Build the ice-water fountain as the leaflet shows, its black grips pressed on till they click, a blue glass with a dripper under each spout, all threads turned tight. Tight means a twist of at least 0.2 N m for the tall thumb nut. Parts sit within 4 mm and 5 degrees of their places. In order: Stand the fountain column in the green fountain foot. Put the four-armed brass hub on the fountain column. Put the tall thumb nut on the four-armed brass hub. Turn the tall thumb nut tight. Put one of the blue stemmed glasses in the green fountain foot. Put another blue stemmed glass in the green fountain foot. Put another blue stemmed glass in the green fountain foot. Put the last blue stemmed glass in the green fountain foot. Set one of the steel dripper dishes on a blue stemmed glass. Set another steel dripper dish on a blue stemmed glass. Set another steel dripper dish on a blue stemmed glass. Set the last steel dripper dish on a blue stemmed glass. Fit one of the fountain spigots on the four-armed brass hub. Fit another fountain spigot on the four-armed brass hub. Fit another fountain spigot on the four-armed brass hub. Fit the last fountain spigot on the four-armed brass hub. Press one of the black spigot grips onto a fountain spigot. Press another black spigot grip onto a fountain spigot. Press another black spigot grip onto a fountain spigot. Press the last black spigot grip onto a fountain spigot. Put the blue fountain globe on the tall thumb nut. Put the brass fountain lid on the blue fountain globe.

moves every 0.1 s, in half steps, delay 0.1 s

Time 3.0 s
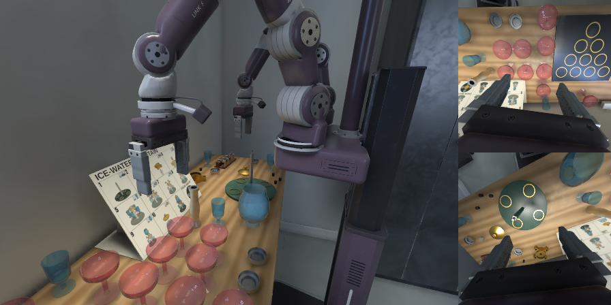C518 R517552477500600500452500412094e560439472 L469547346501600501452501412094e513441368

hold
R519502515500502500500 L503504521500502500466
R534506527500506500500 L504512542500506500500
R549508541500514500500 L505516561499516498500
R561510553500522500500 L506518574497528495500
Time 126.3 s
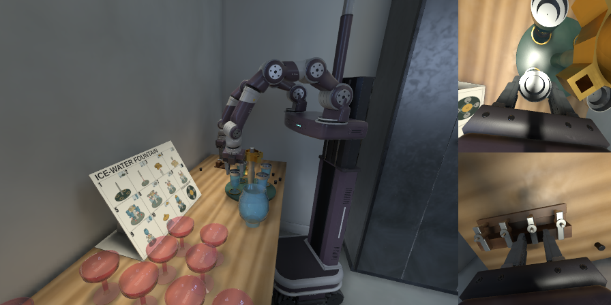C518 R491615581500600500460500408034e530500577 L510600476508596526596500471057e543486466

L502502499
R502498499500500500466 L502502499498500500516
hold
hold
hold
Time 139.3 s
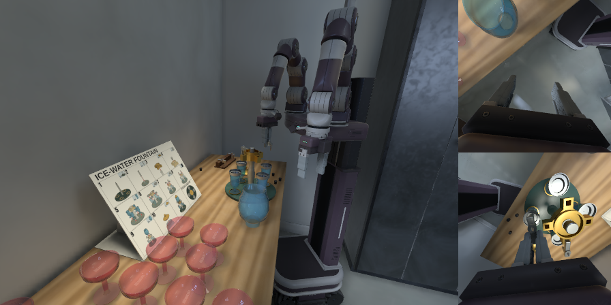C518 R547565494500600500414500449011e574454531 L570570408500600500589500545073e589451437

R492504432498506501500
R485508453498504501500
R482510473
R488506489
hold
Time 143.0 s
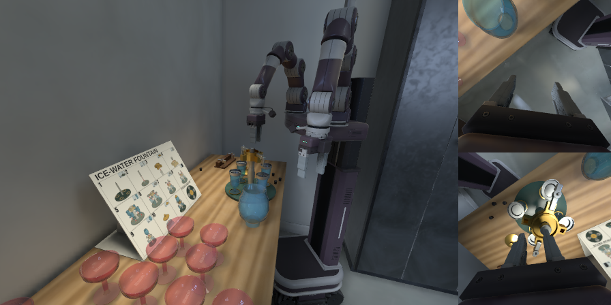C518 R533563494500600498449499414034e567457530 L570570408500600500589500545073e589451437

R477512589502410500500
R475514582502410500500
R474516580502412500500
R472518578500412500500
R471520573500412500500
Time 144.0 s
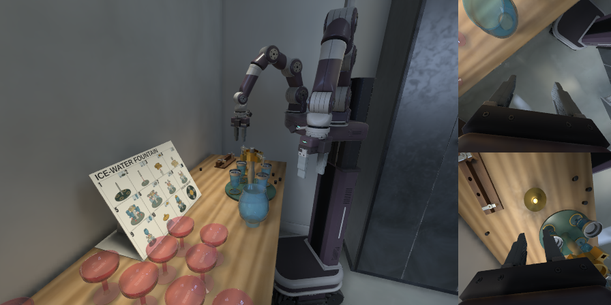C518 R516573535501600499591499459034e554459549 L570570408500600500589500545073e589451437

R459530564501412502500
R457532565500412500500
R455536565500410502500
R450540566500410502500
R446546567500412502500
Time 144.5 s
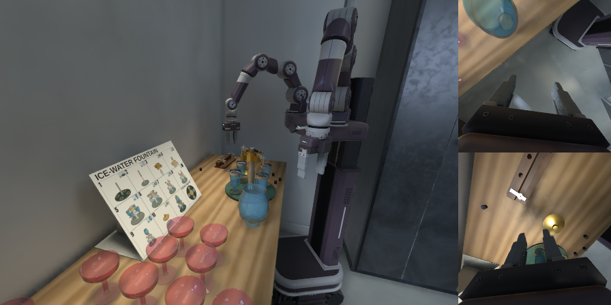C518 R504583553501600499591499541034e544467558 L570570408500600500589500545073e589451437

R442552566500416502500
R441558561499422504500
R448560551501440504500
R462558536501462502500
R478552521501480502500
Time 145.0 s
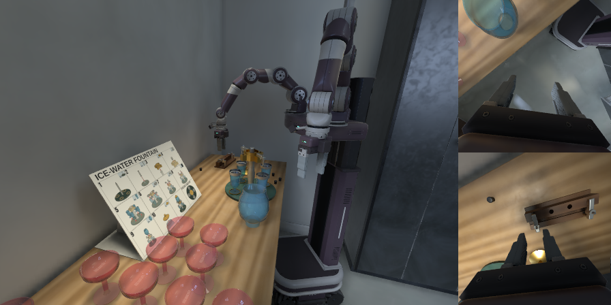C518 R489598568502600499545500589034e533485568 L570570408500600500589500545073e589451437

R491542510
R500530502
R502512500500500502500
R502502500
hold
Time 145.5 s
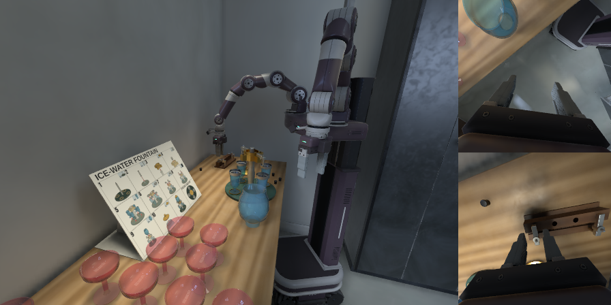C518 R486606570501600500540500592034e530494569 L570570408500600500589500545073e589451437

hold
hold
R501512502
R501524502
R502528500
R502528500501500502500
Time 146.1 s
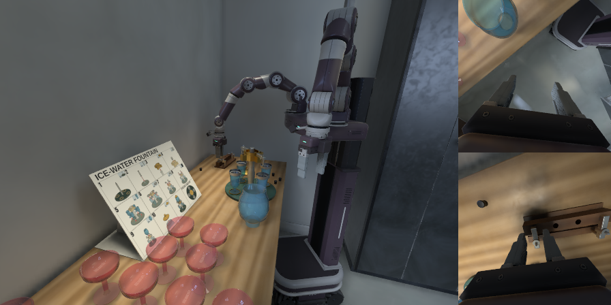C518 R486610570501600500540500592034e529497569 L570570408500600500589500545073e589451437

R500526500
R502522500
R501512502
R501502502
hold
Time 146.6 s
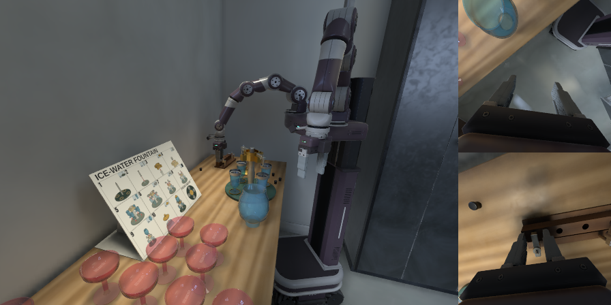C518 R486615570500600500540500592034e528502569 L570570408500600500589500545073e589451437

hold
R502500500500500500466
hold
hold
hold
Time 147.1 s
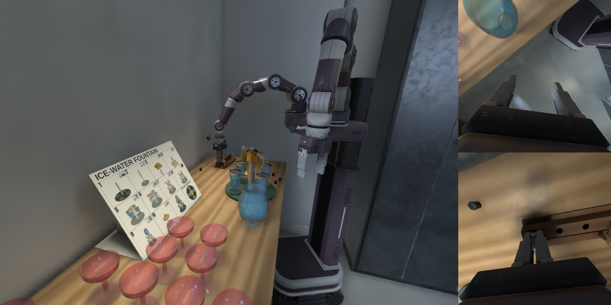C518 R486616570500600500540500592011e528503569 L570570408500600500589500545073e589451437

R501494502
R501478502
R502460499
R504444491498504500500
R507438481498510500500
R511436457500526498500
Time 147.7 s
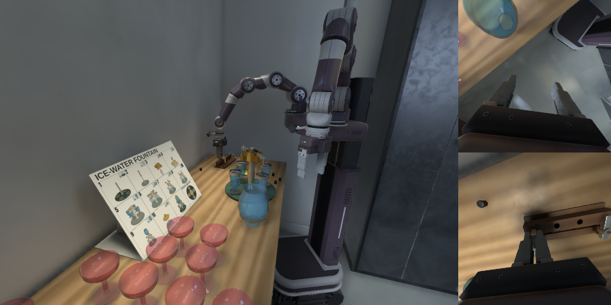C518 R487608569499600500541500591011e529495569 L570570408500600500589500545073e589451437

R517438432500546498500
R522440413500564498500
R525442403500576500500
R525446403498584500500
R525450407499588498500
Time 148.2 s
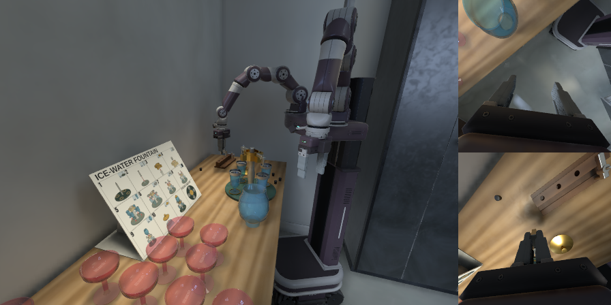C518 R491591549499600501578500562011e535481557 L570570408500600500589500545073e589451437

R525454409499588498500
R525456411498588500500
R523454411498588500500
R523456409498586500500
R526456405498586500500
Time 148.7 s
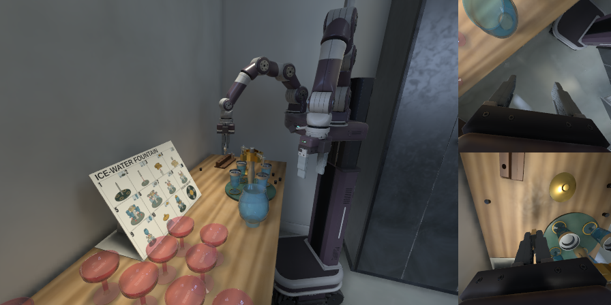C518 R497579524499600500599501483011e543472543 L570570408500600500589500545073e589451437

R527456402498586500500
R528458404498576500500
R529462408498566500500
R528472421498550500500
R527482435498534500500
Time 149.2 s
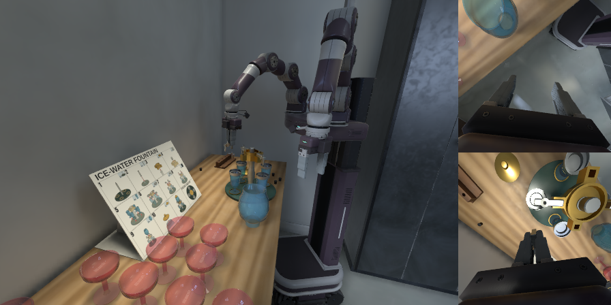C518 R504568498499600500561501421011e551470531 L570570408500600500589500545073e589451437

R528494455498518500500
R526504471
R516504485
hold
hold
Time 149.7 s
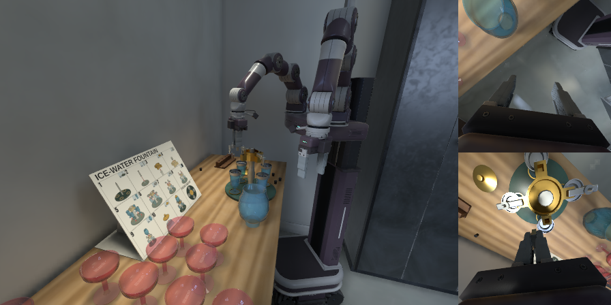C518 R511567486499600500548500412011e554471525 L570570408500600500589500545073e589451437

hold
R514500495
R524502486
R529502483498500501500
R529504485
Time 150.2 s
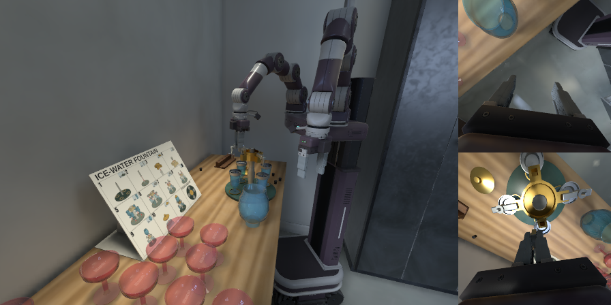C518 R514567484499600499548500412011e555471524 L570570408500600500589500545073e589451437

R521508489
R514512493
R507516498
R504520501
R501522502
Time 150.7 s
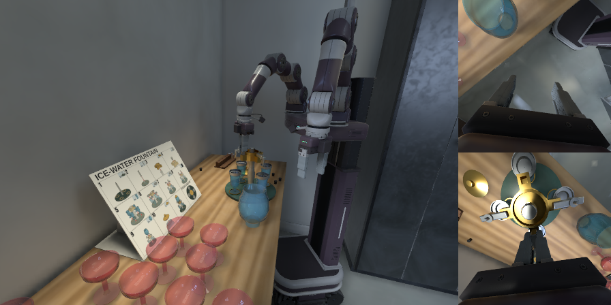C518 R517571481499600498548499412011e557472522 L570570408500600500589500545073e589451437

R503524503
R503514503
hold
hold
R503500503
hold
R503502503
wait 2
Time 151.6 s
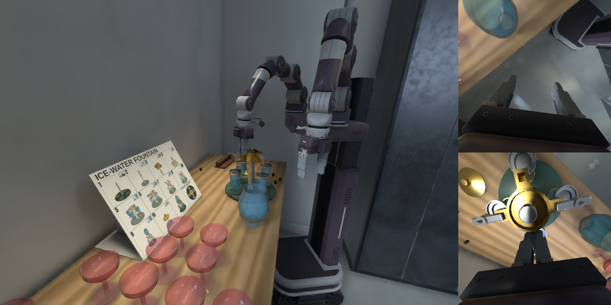C518 R517575481499600498548499412011e556474520 L570570408500600500589500545073e589451437

R503502505500502500523
hold
hold
hold
R501486502
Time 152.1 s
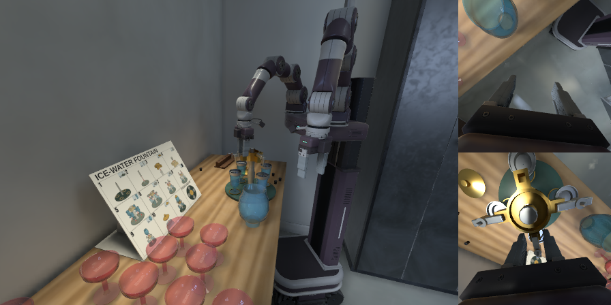C518 R517576481499600499547499412034e556475520 L570570408500600500589500545073e589451437

R501466502
R493460519
R479470544500504500500
R468486570500510500500
R460502591500514500500
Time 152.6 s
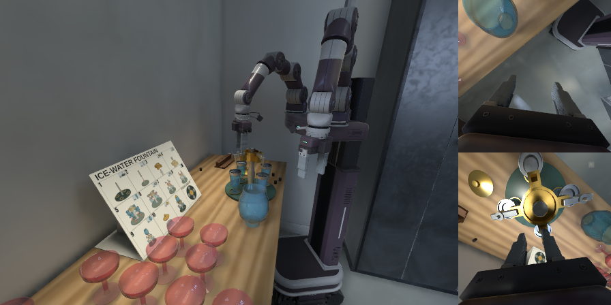C518 R514569487498600498545499411034e556470524 L570570408500600500589500545073e589451437

R459512605500518500500
R463518612502522499500
R469522614502524499500
R471522614502526500500
R475524615502528500500
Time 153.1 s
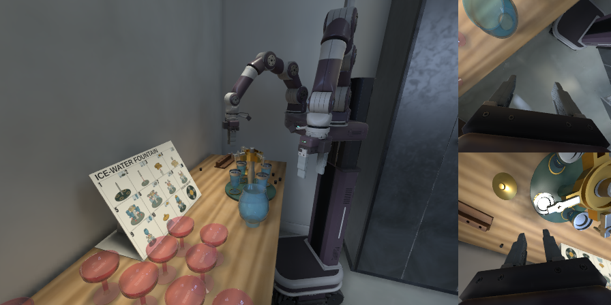C518 R503573516499600498526499404034e549467539 L570570408500600500589500545073e589451437

R479526616502528500500
R483528617502530500500
R487528618502530500500
R489528617502530500500
R493530618502528499500
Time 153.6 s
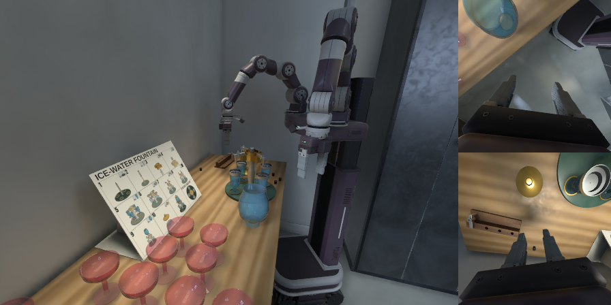C518 R498581548499600499499499400034e542470555 L570570408500600500589500545073e589451437

R497530619502528499500
R501530618502528500500
R505532617502526500500
R510534616502524500500
R513536611502522500500
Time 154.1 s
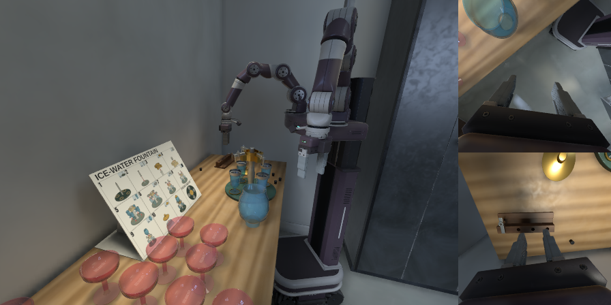C518 R497590580500600499473499404034e538475574 L570570408500600500589500545073e589451437

R515536603502518500500
R515538586502514500500
R514542566502508500500
R511542540502504500500
R506538518
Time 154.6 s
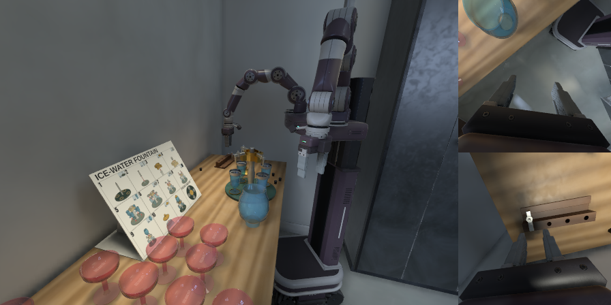C518 R501601603501600499461499408034e537484591 L570569409500600500589500545073e589451437

R503528505
R502512500
hold
hold
hold
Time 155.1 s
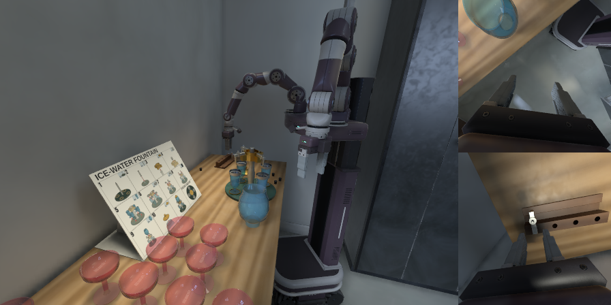C518 R501606605500600500461500408034e536490592 L570570408500600500589500545073e589451437

hold
R500500498
hold
hold
hold
R504510501500502500500
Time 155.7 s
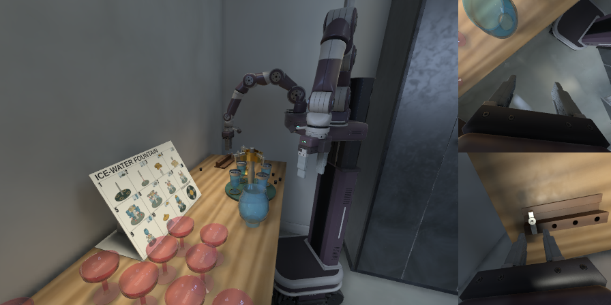C518 R501606604500600500461500408034e536490592 L570570408500600500589500545073e589451437

R506524500500504500500
R504528499
R502528500
R502526500
R502522500
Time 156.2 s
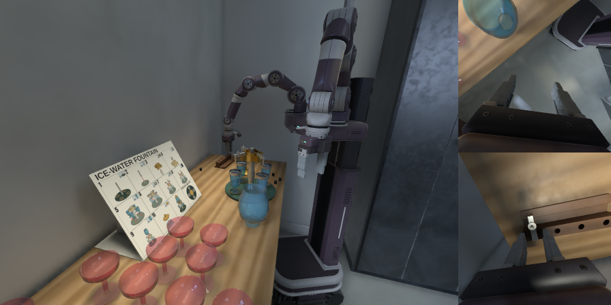C518 R502613604501600500459500409034e535495593 L570570408500600500589500545073e589451437

R502512500
hold
R502498500
hold
R502498500500500500466
hold
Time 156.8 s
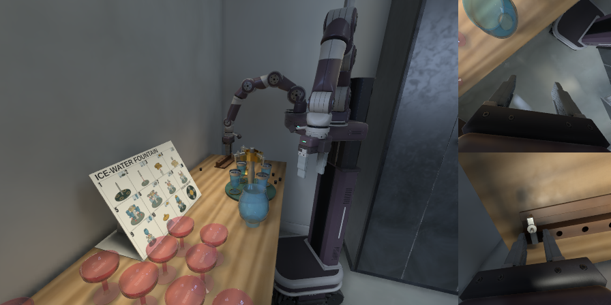C518 R502615604501600500459500409034e534498593 L570570408500600500589500545073e589451437

hold
hold
R502496500
R502480500
R502460499
R505446489
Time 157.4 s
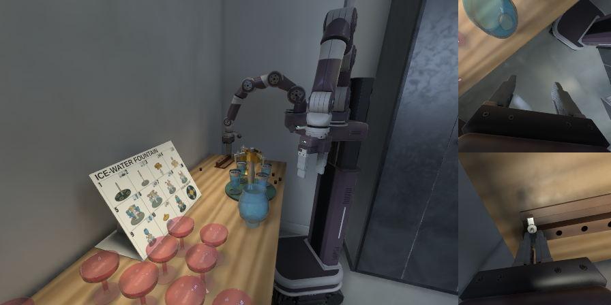C518 R502614604500600500459500409011e535496593 L570570409500600500589500545073e589451437

R510438476500498500500
R519440451500490500500
R525444426500484500500
R531446409499478498500
R534448399499474498500
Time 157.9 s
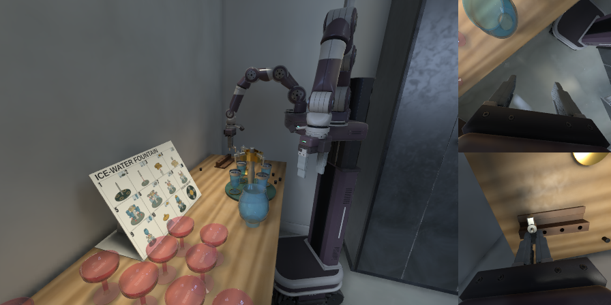C518 R505598594499600501465500406011e538480585 L570569409500600499589500545073e589451437

R537452396498472500500
R537454396498468500500
R539456396499466498500
R537456396499466498500
R537458396497466497500
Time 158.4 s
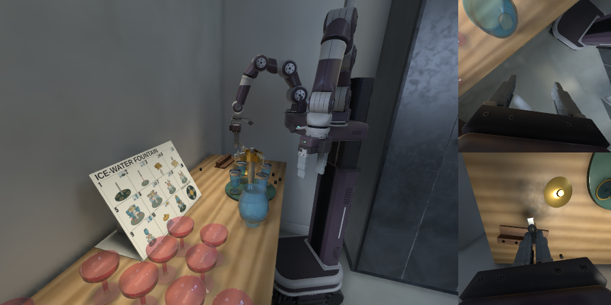C518 R514585565499600501492501400011e546466566 L570570408500600500589500545073e589451437

R537460396497466497500
R535460395498466500500
R537460394498466500500
R537462394497468497500
R537462396497470497500
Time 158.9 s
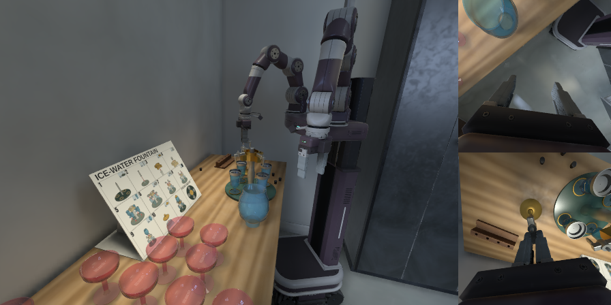C518 R524574536500600501524501403011e557457549 L570570408500600500589500545073e589451437

R536466400498474500500
R534472406498478500500
R531480419499484498500
R527488435499490498500
R521496450496494499500
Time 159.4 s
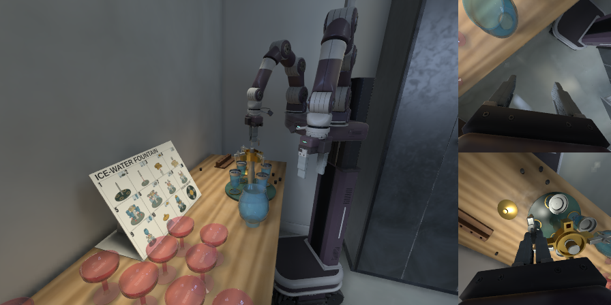C518 R533566509500600501545501411011e566455537 L570570408500600500589500545073e589451437

R517504465
R511504482
hold
R502498500500500500500
hold
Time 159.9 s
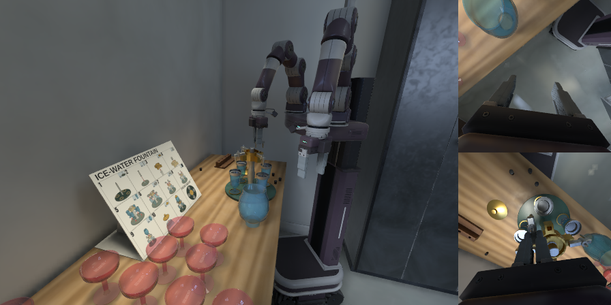C518 R537567501501600500547499412011e568456533 L570570408500600500589500545073e589451437

hold
hold
hold
R501498504
hold
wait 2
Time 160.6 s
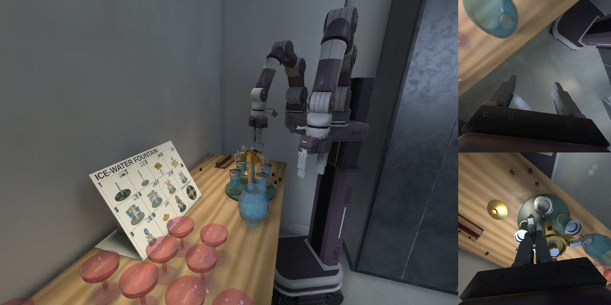C518 R537567501501600500547499412011e568456533 L570570408500600500589500545073e589451437

R509502490
R516504477
R518504471
R517504473
R515506481
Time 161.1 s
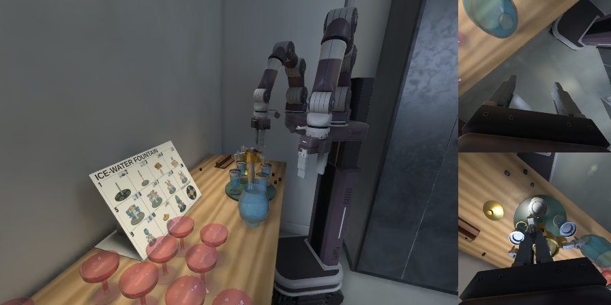C518 R539568496501600500547500412011e569457530 L570570408500600500589500545073e589451437

R509512488
R505516495
R502520500
R501524502
R501524504
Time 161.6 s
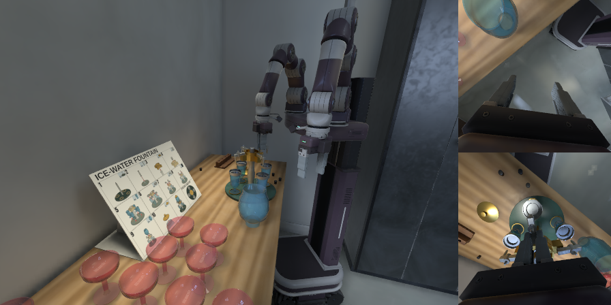C518 R541572493501600500547500412011e568460527 L570570408500600500589500545073e589451437

R501512502
hold
hold
R503502503500500500529
hold
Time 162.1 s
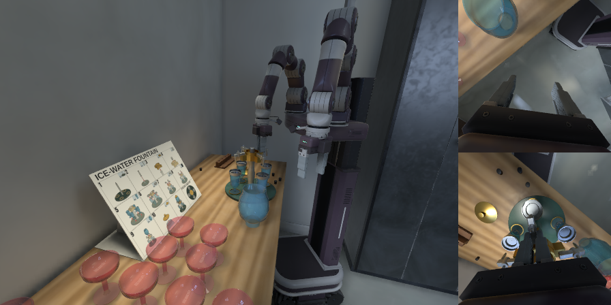C518 R541575493501600500547499412011e567462526 L570570408500600500589500545073e589451437

R501500502
hold
R501486502
R501466502
R505446503500492500500
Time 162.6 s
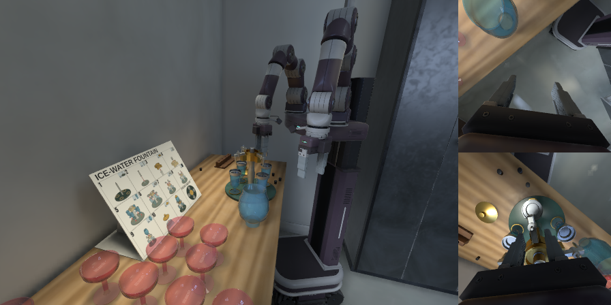C518 R541573493501600500547499412040e568462526 L570570408500600500589500545073e589451437

R514432501500476500500
R534444494500454500500
R562478483500430500500
R576510476500416500500
R571536479500412500500
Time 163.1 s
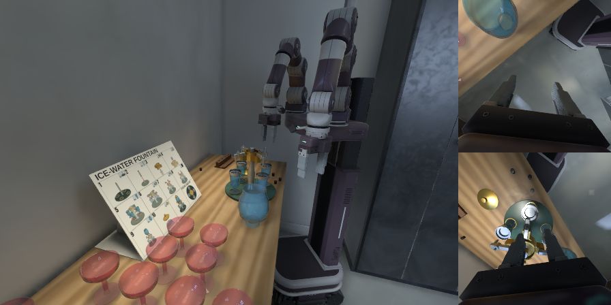C518 R550562490500600500579500439040e575453530 L570570408500600500589500545073e589451437

R559552486500410498500
R551558494500410498500
R543560503499410498500
R536562511498410500500
R530564522498410500500
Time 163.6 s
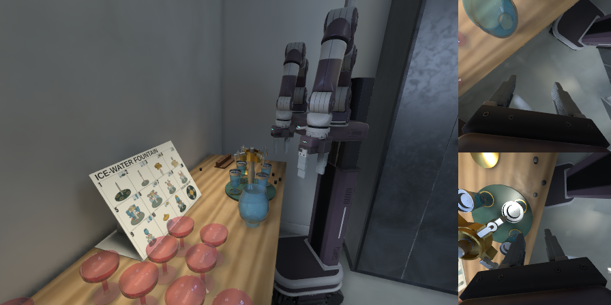C518 R565577488500600501598500520040e580460521 L570570408500600500589500545073e589451437

R523566531498410500500
R515566539498412500500
R507566547498412500500
R498566555498412500500
R491568560500416500500
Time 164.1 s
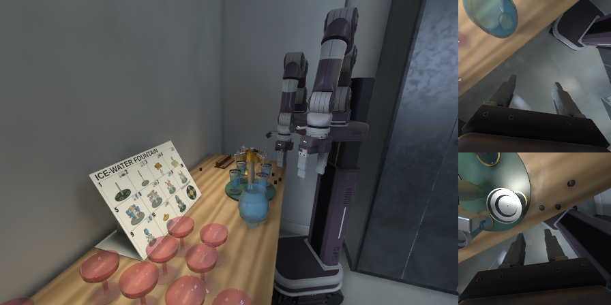C518 R569596497500600500549500587040e578471516 L570570408500600500589500545073e589451437

R490568555500430500500e472558505 Le499500498
R491566543498454500500e479560509 Le497500497
R494558525498476500500
R498546510
R500530502e501532504 Le499500498
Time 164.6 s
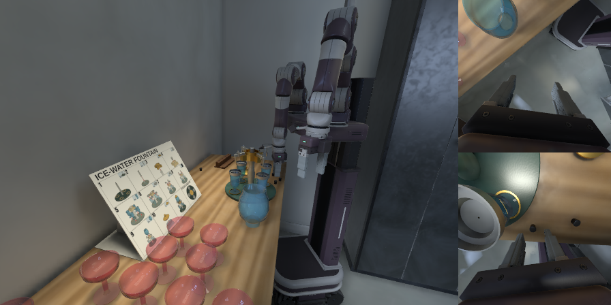C518 R566614508500600501504499600040e571487515 L570570408500600500589500545073e589451437

Re508514510
hold
R501498502
hold
hold
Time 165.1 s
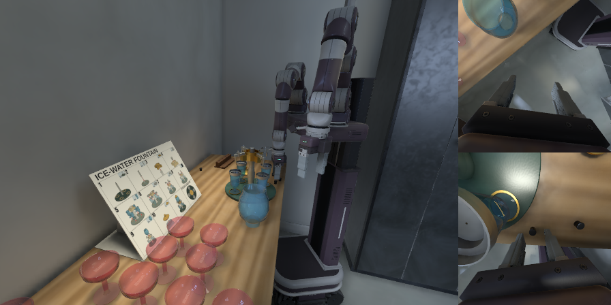C518 R566617508500600500504500600040e571491515 L570570408500600500589500545073e589451437

hold
hold
R500514498500498500500
R501530494
R501534494e509538506 Le499500498
R500530498498500501500
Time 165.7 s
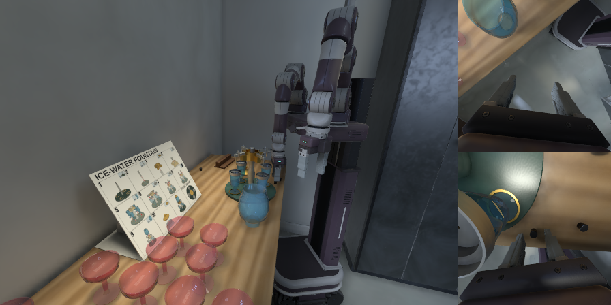C518 R566621507500600500503500600040e570494514 L570570408500600500589500545073e589451437

R500518502
hold
hold
hold
R501498502500500500460
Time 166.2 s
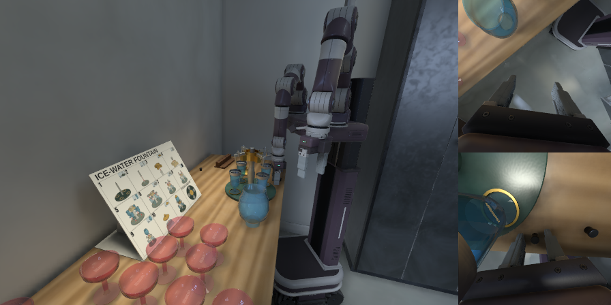C518 R566625507500600500503500600040e571499515 L570570408500600500589500545073e589451437

hold
hold
hold
R502488500
R502468500
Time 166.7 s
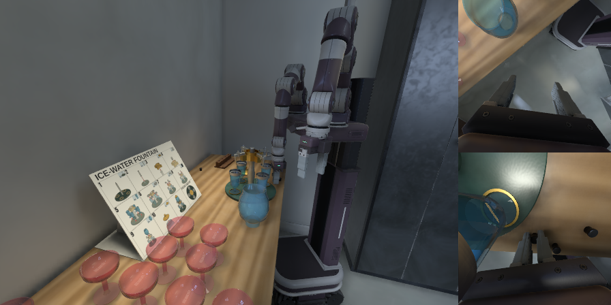C518 R566625507500600500503500600015e571499515 L570570408500600500589500545073e589451437

R501452502
R501442502
R503432497
R507420489502500500500e513424499 Le498500500
R509412473
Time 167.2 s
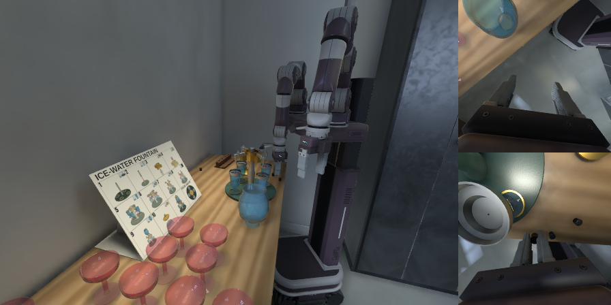C518 R566609506499600499503501600015e572485516 L570570408500600500589500545073e589451437

R512406453504500501500
R508406436506500501500
R498408427
R480412425504500501500
R461416426503500503500
